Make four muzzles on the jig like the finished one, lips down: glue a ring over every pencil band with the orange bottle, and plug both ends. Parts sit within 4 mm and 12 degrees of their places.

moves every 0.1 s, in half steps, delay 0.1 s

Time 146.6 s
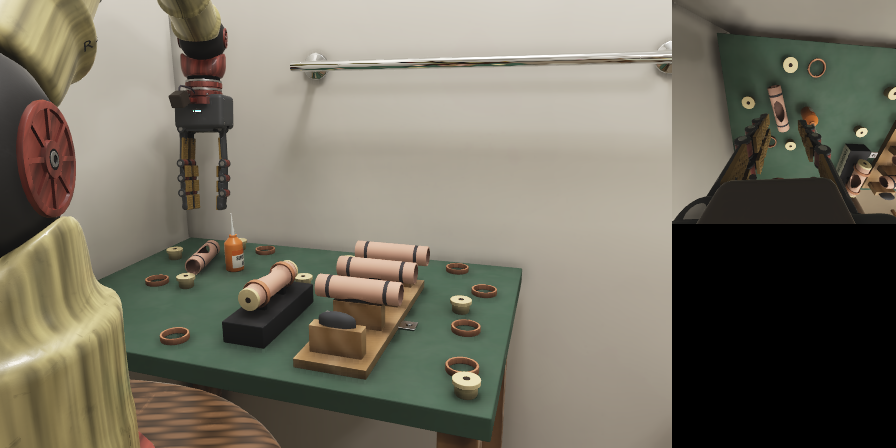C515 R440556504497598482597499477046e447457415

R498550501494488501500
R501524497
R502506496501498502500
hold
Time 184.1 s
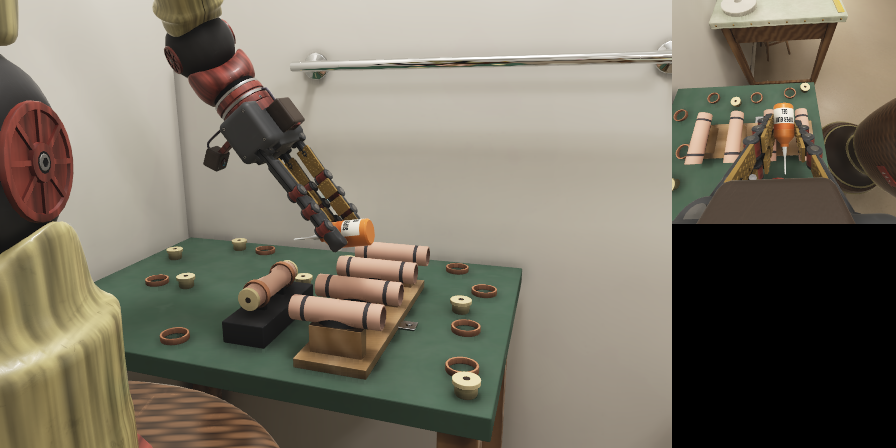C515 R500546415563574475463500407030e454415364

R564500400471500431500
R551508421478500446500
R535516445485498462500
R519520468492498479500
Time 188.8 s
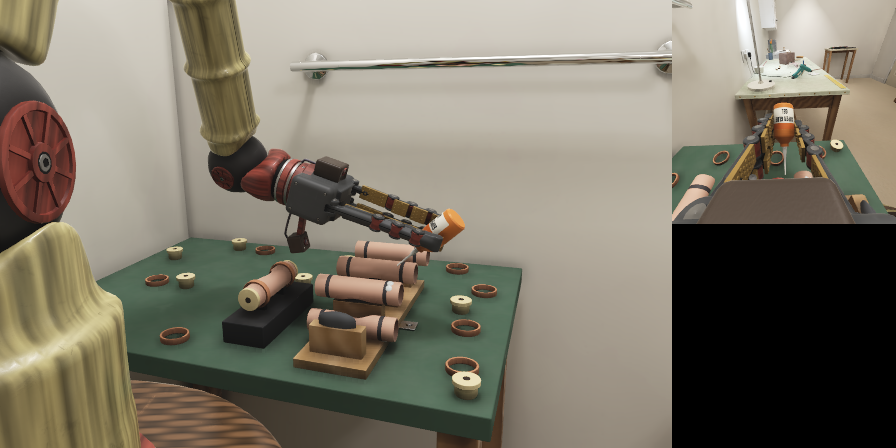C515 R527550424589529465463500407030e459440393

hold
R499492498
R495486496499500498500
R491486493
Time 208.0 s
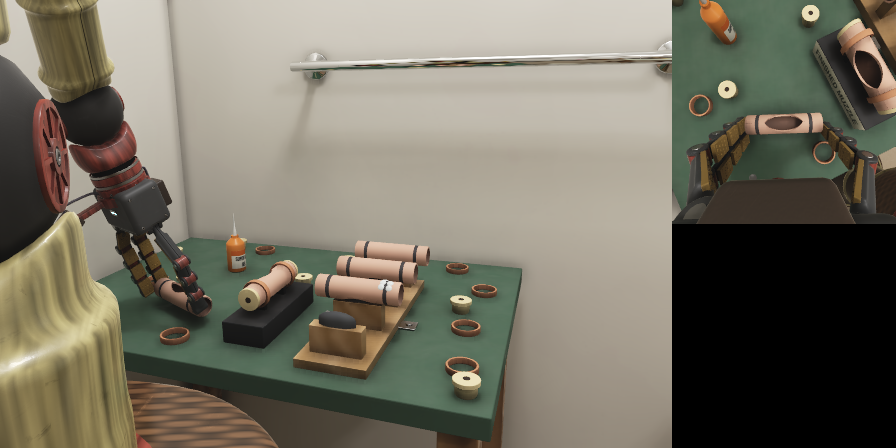C515 R440576444524595522570499428111e439428365

hold
hold
R503496498
R506496499
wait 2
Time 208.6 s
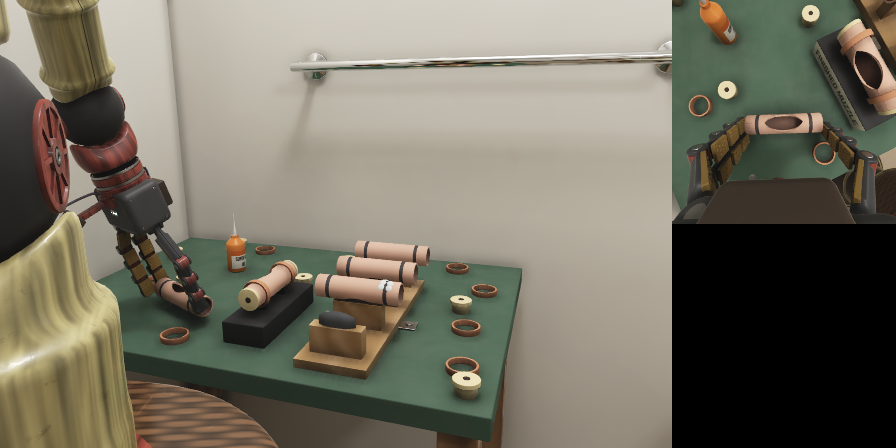C515 R441576444523595522570499428111e439428366

hold
R502500499499500503500
R502502499498500504500
R503504498494500506500
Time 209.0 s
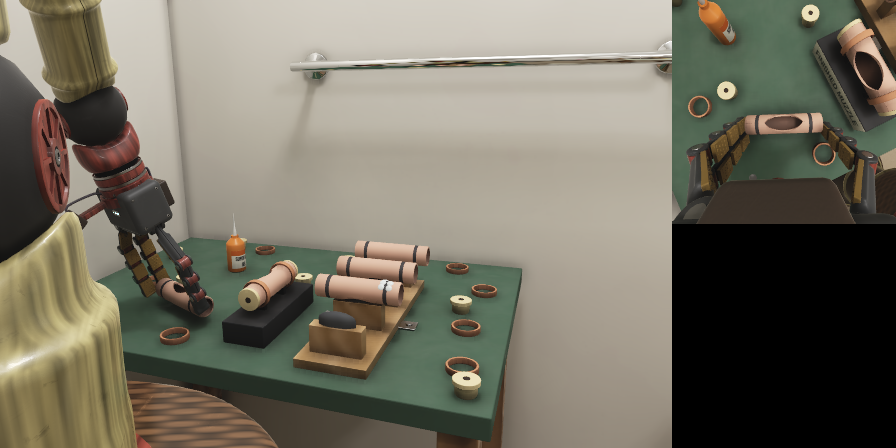C515 R441577444523595522570500428111e439428366

R502508499494500506500
R502508499496500505500
R502506499499500503517
R502502496
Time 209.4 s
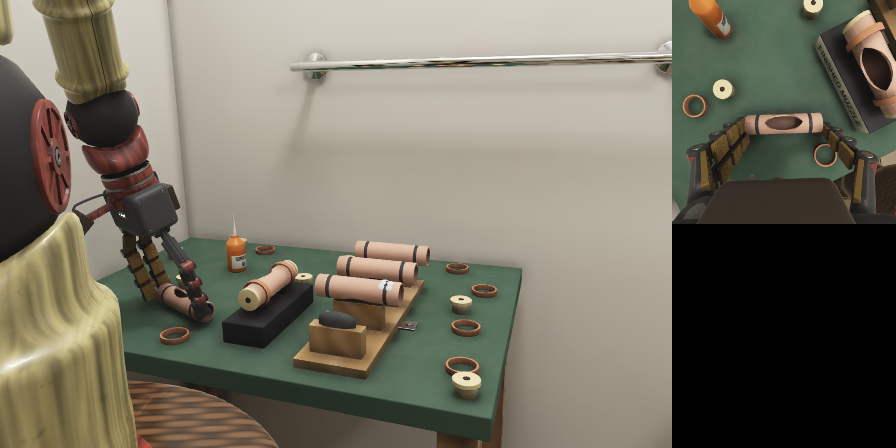C515 R441579444520596518570499428111e440428369

hold
hold
hold
hold
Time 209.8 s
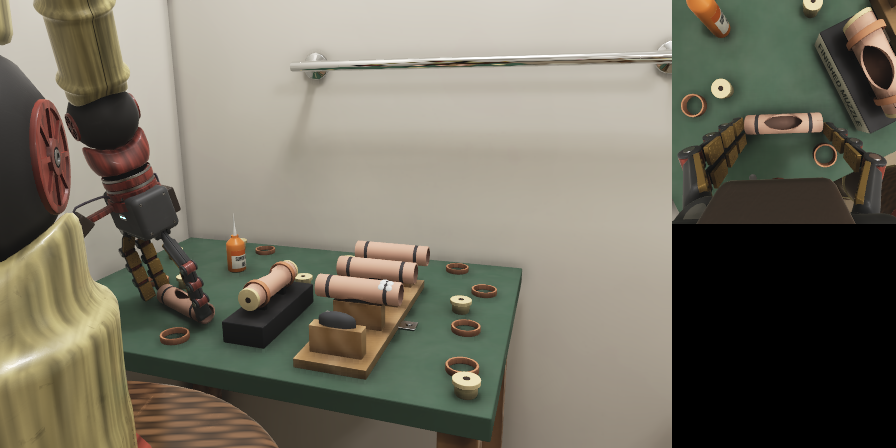C515 R441579444519596519570500428123e440429369

hold
hold
R502496499500500500460
R502488499500500500460
R502476499498498501460
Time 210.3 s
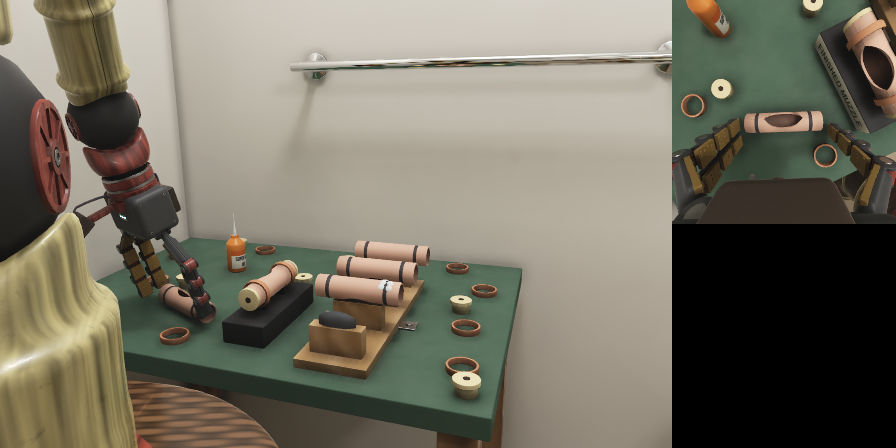C515 R441579444519596518570500428128e440429369

R502462499498494504500
R503454498496486505460
R504456500489470509460
R505464504484454512460
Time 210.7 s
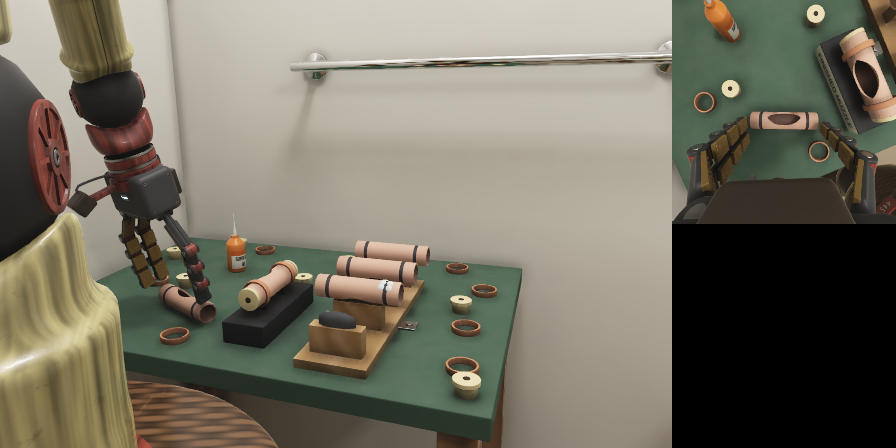C515 R441572444516597518575500434106e441424366

R506480506478444513460
R504490507475438512460
R502494508471432510462
R501494509467428508500
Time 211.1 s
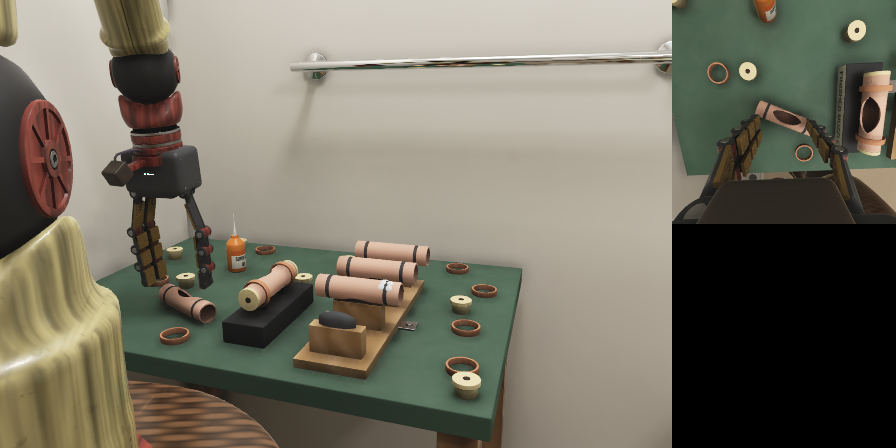C515 R442568446502600505595500469070e446422370

R501496509467428503500
R500496507467426499500
R497494506466426494500
R495494507469426490500
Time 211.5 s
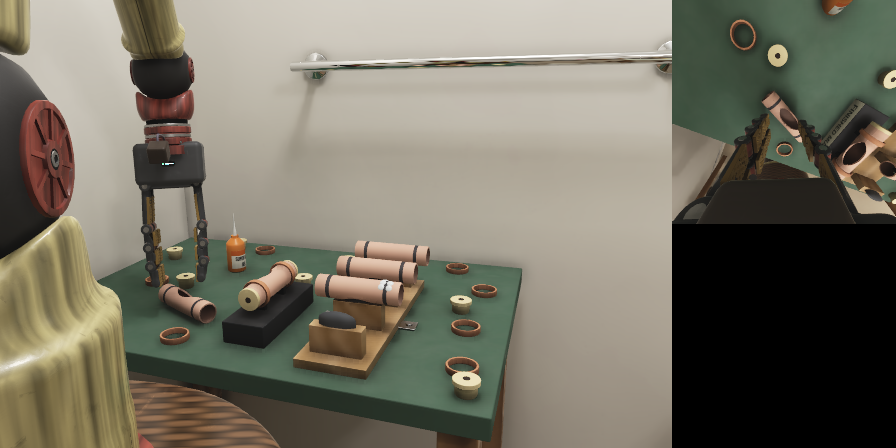C515 R442568448504598482598500521046e446427381

R494496506471432487500
R495496503476440486500
R497498502483454487500
R498496501490470492500
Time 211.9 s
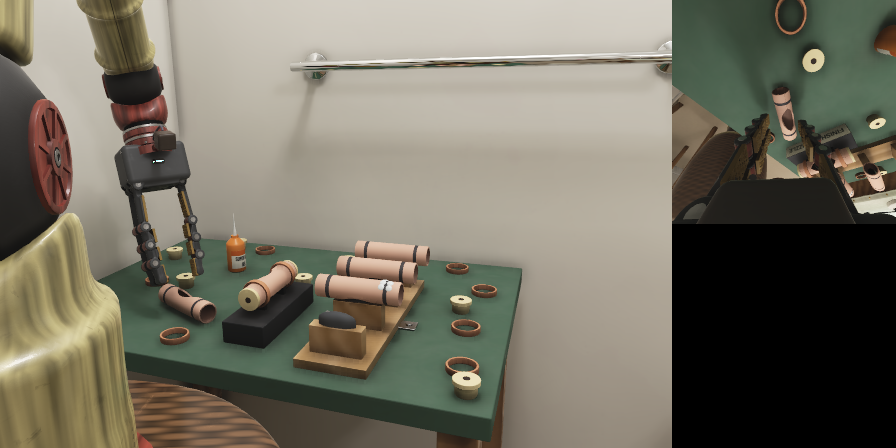C515 R440567449524592470578501562046e438434390

R501498497495484496500
hold
hold
R502496499
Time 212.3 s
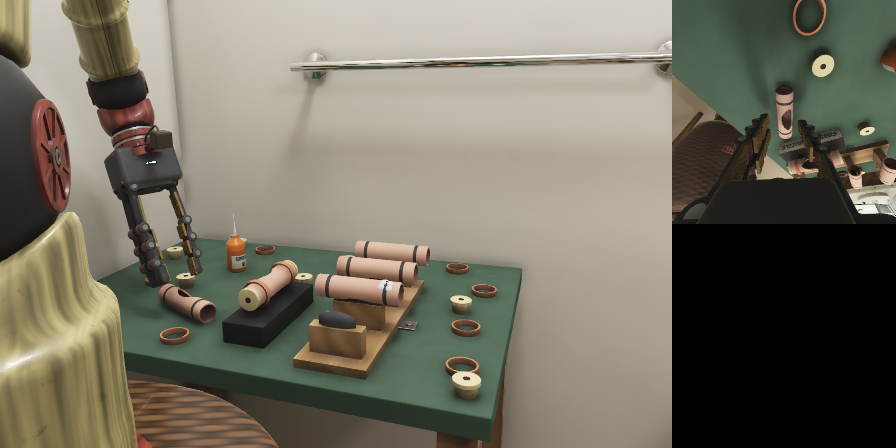C515 R440567449530590469571500570046e435436392

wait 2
R503508501
R504518502
R503530501500502500500
R503534501
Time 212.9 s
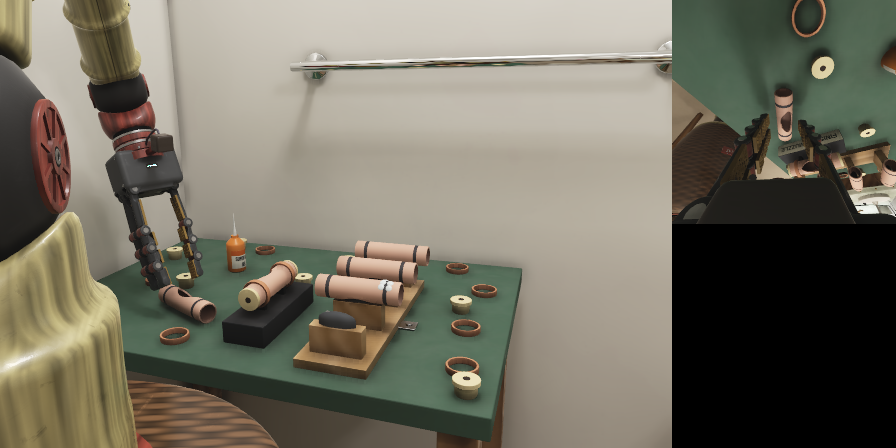C515 R440569450530590469571500570046e435437393

R503530498
R502520499502500499475
hold
R501502497
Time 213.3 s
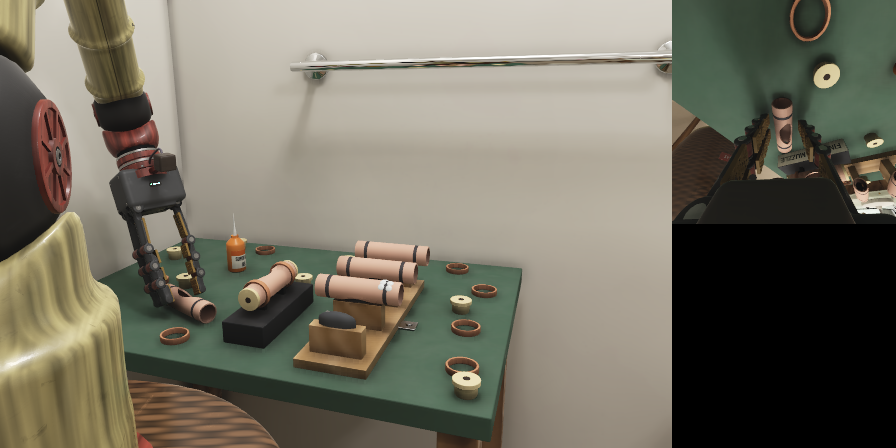C515 R440576450530590469572500569046e435441396

hold
hold
hold
hold
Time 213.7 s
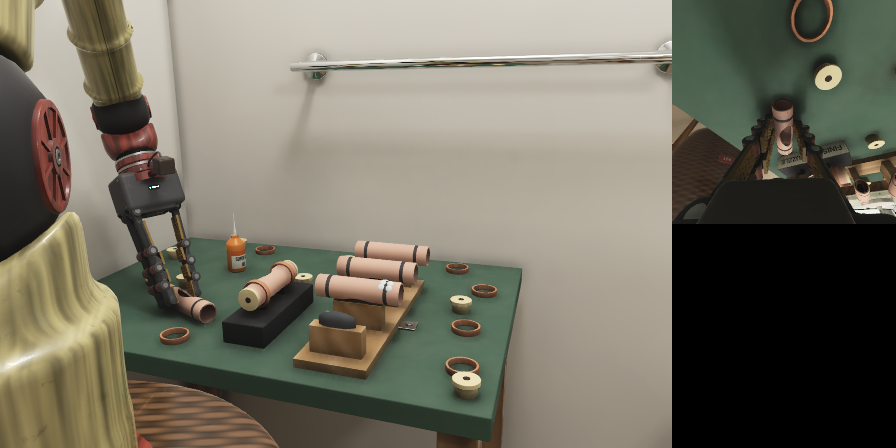C515 R440576450530590470572500569030e435441396

hold
hold
hold
hold
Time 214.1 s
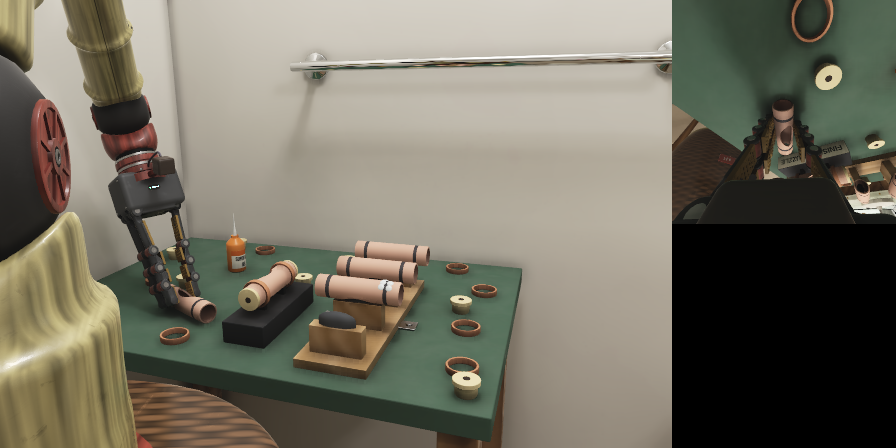C515 R440576450530590470572500569029e435441396

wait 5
R503494498
R503488498
R505478497501500502500
R514462492506500506500
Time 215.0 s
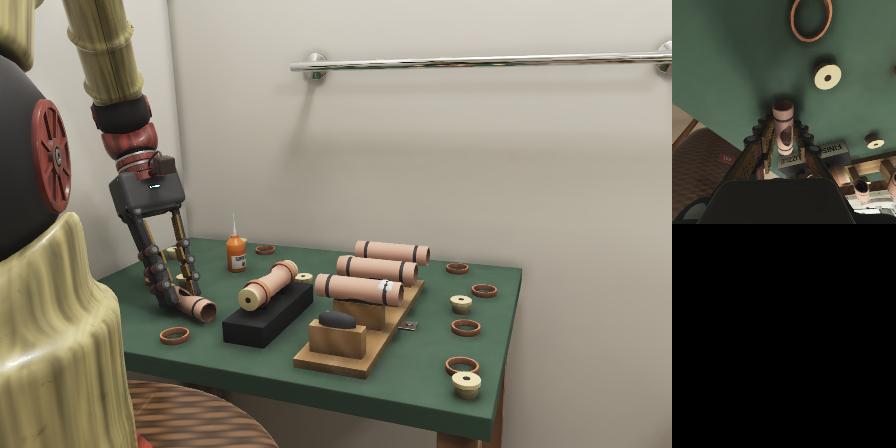C515 R440576450530590470572500569029e435441395

R525444488511500510500
R543428482517500518500
R556422477522502522500
R566420471527502526500
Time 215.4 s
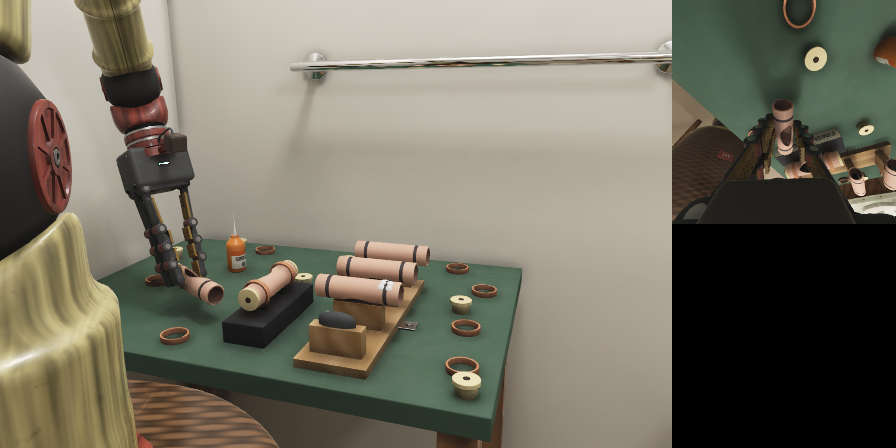C515 R445566448523594476572500570029e440431386

R568422470527502526500
R569422471528502528500
R570422473527500526500
R573426471527500526500
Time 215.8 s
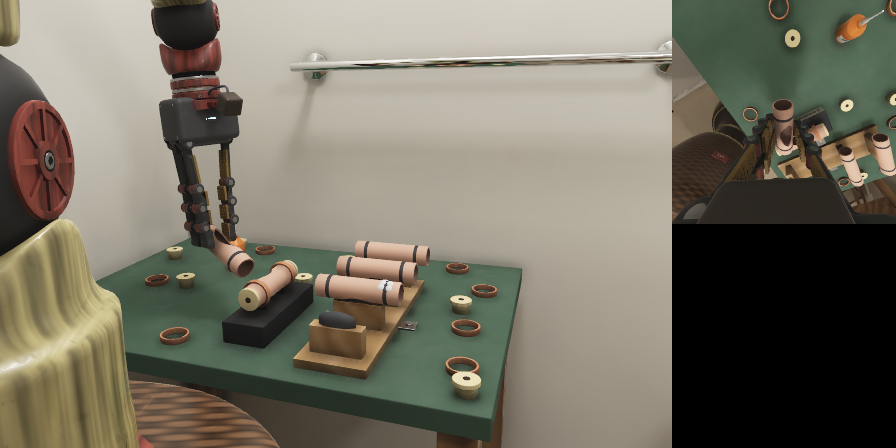C515 R458551442504600496573500568029e452415364

R574432468526498524500
R583448463526490524500
R591466458522480522500
R602488452519472521500
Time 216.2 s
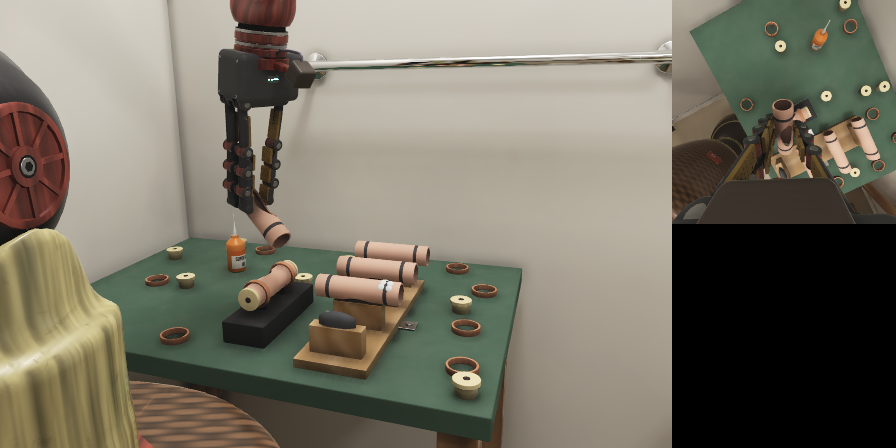C515 R473537436485598515571500570029e459408345

R607502449517466520500
R609510448516464523500
R607510449516464523500
R602512452516466528500
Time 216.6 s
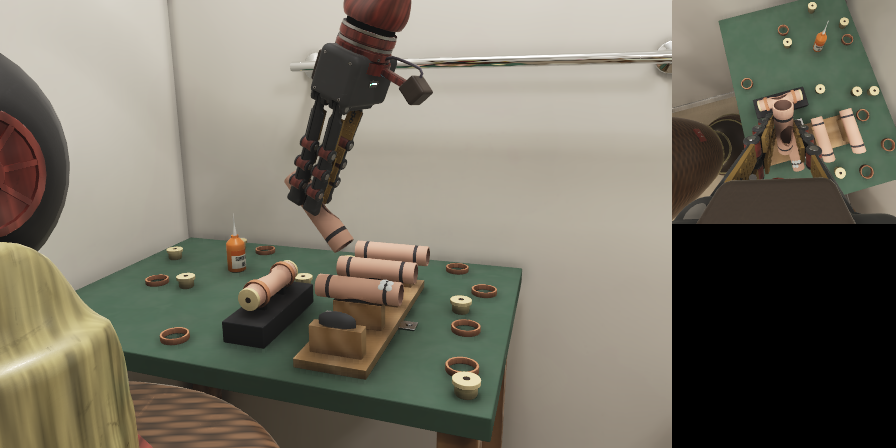C515 R495537427465591522555500584029e470411343

R596514453515470530500
R590522459514474531500
R582530466513478534500
R574546475512482537500
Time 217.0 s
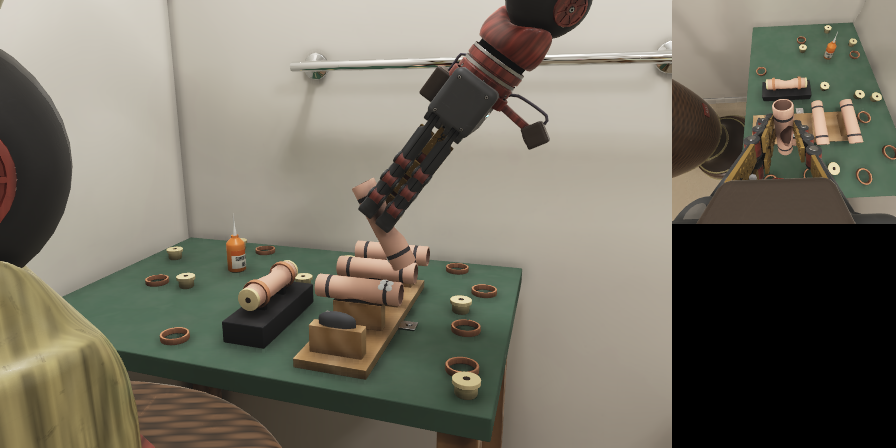C515 R513539419445580523538500593029e492421350

R566558482511488538500
R557566487511492538500
R551566489511494535500
R538560489507494528500
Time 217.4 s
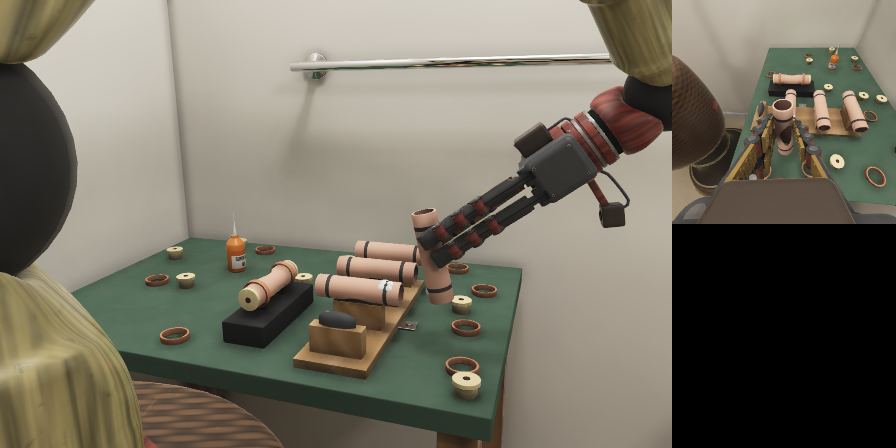C515 R531551414421558522527500596029e518441357

R525552492505496520500
R511536496502498511500
R503520498502500503500
R500506500
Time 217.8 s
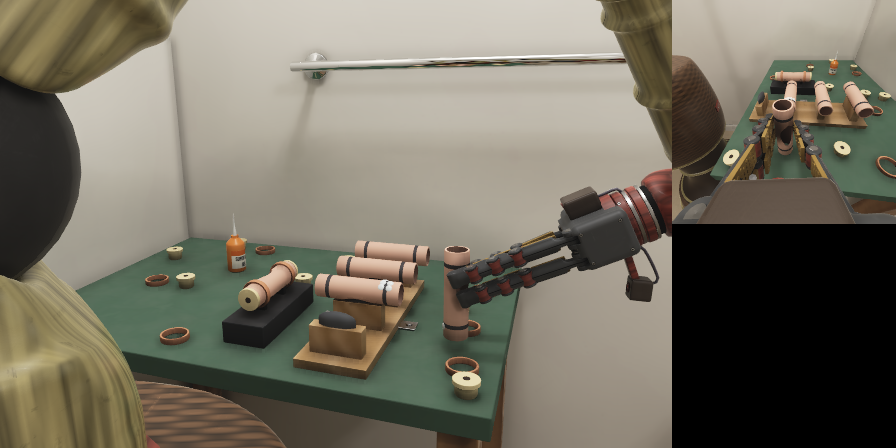C515 R538562413412543522524500597029e531460360

R497500499
hold
hold
hold
hold
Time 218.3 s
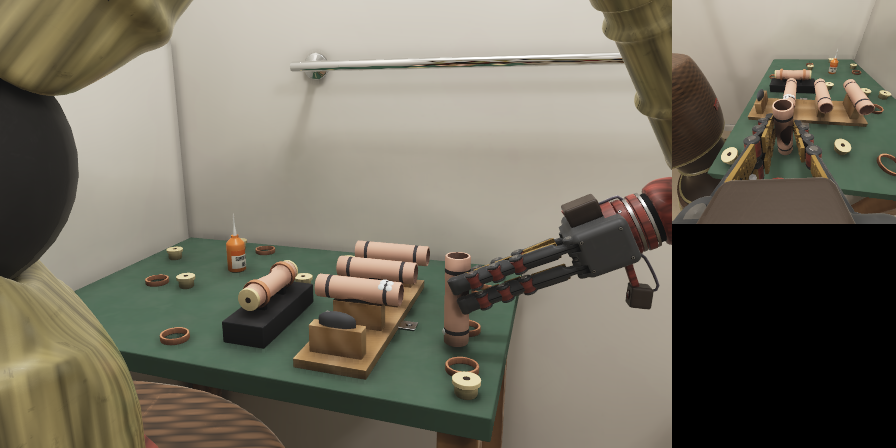C515 R538563413412543522524500597029e532461360

R495496499
hold
hold
R499496498501500502500
hold
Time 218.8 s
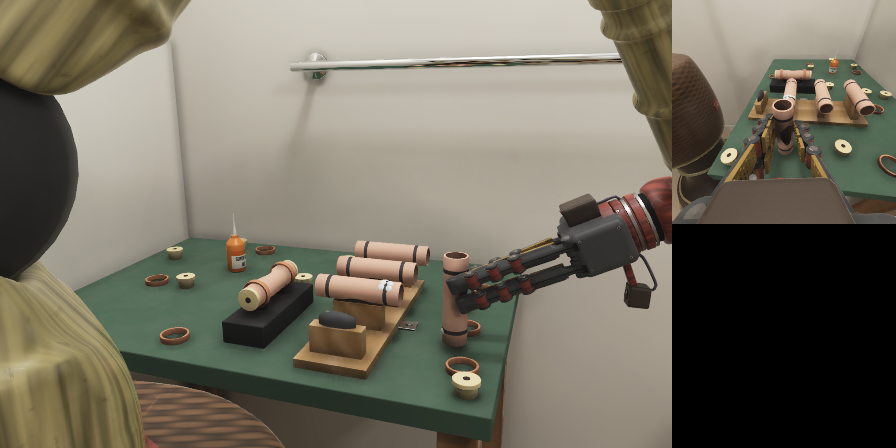C515 R537563413412543522524500597029e532460360

R499498498
R498502497
R498506497
R498510497
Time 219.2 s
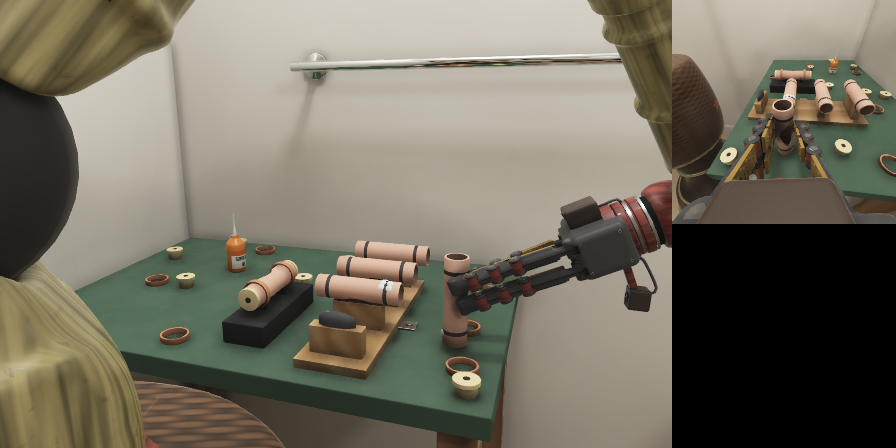C515 R537564413412542522524500597029e532461360

R499510498500500500515
hold
hold
hold
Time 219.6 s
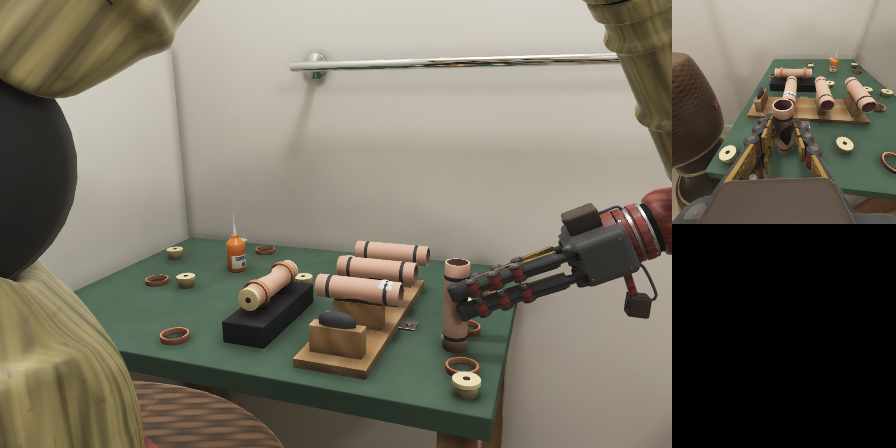C515 R538565413412542522524500597031e533463361

hold
hold
R496496498499500498500
R497496499498498492500
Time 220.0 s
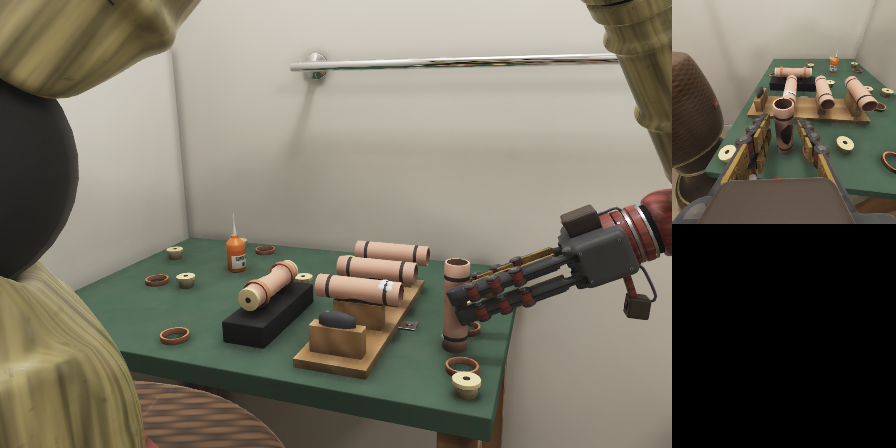C515 R538566413412542522524500597044e533463361

R496494500497496483500
R494492501494492466500
R489492502490490450500
R485492502488488435500
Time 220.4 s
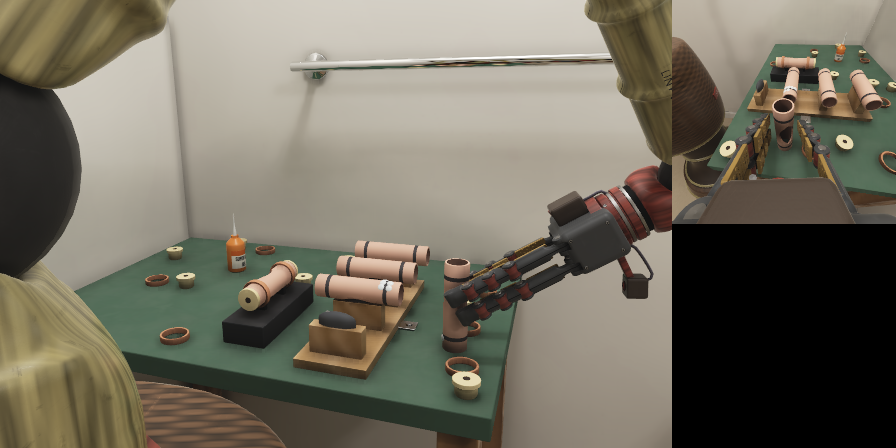C515 R537566413419557517521499598044e528457361

R485494502487486426500
R485496502488484424500
R488498503490484423500
R488500500491486422500
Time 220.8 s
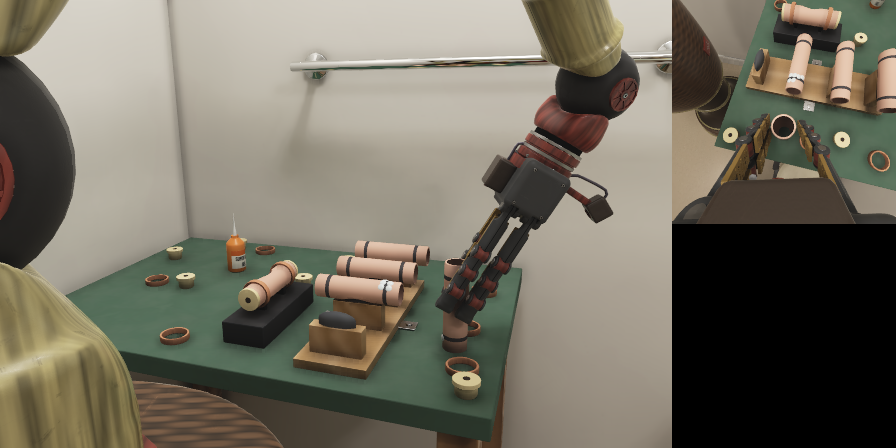C515 R534566414456590505510500599044e507436360

R490500499494486422500
R492502498498486429500
R493502500499486436500
R495502499501488442500
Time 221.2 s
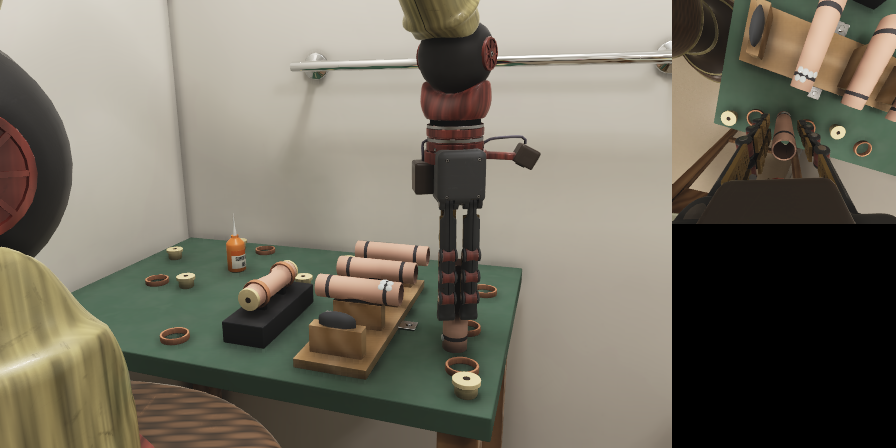C515 R532567414507600500500500600044e484423356

R496502500500490444500
R495502499502492448500
R496504498504490447500
R498504497504490444500
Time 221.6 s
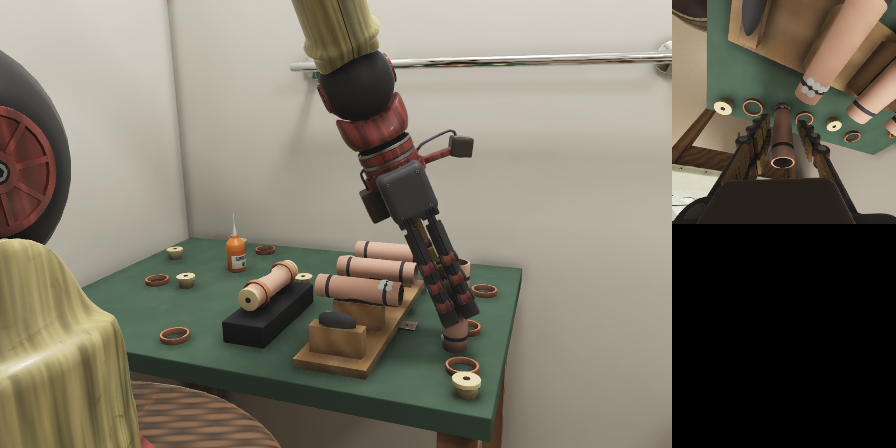C515 R531568414543590503492500600044e471424353

R501502497505492449500
R500500500506494462500
R502498499505496476500
hold
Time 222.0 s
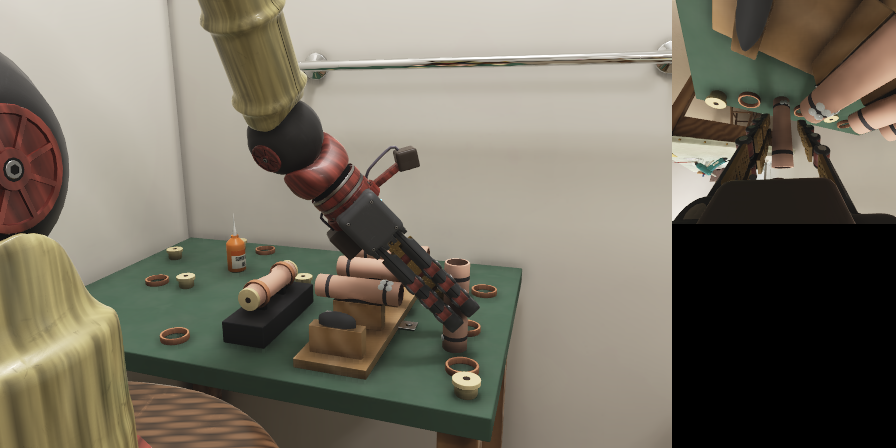C515 R531569414568573510486500599044e462435348

hold
Re497514495
hold
hold
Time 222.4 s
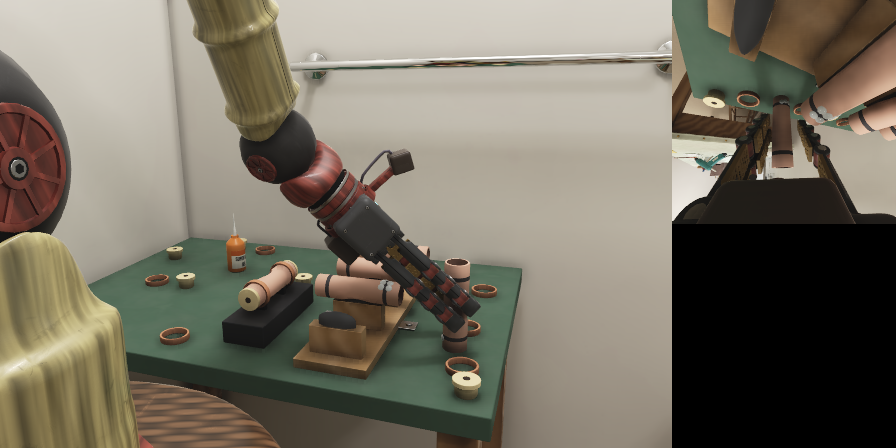C515 R531569414570571510486500599044e461437347

hold
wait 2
R502498496
hold
hold
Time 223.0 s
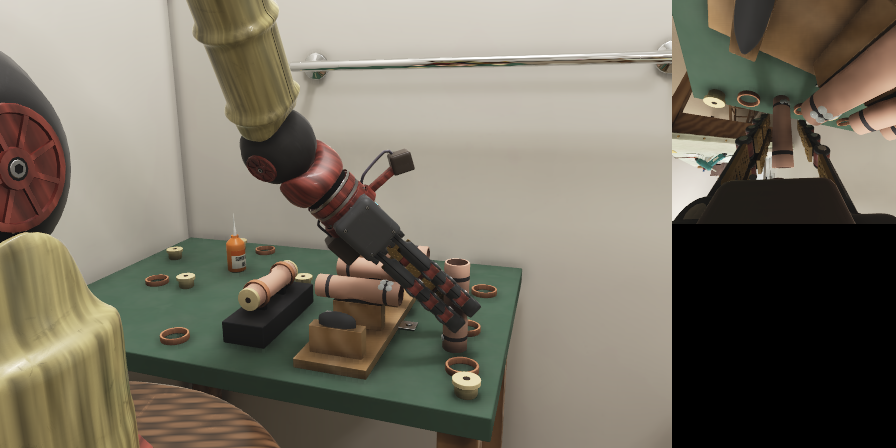C515 R531569414570571510486500599044e461437346

hold
R504500495499494498500
R507502491499490498477
R507502491500492500500
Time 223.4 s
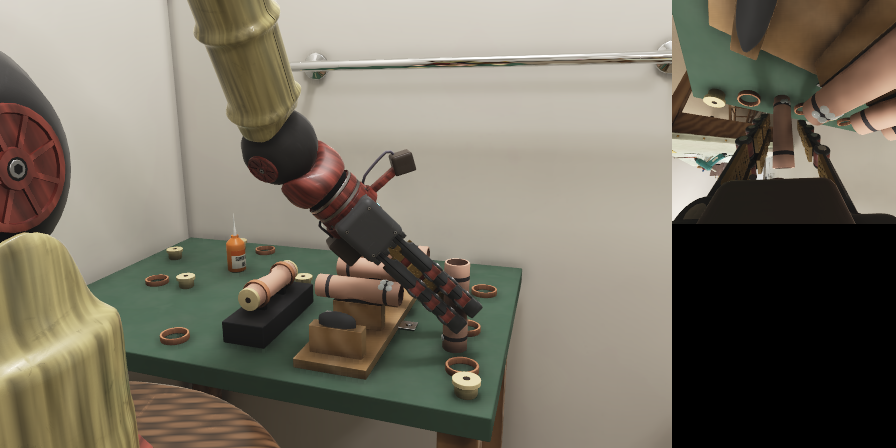C515 R532569413570571511484500599044e461437346

hold
hold
hold
R499498498
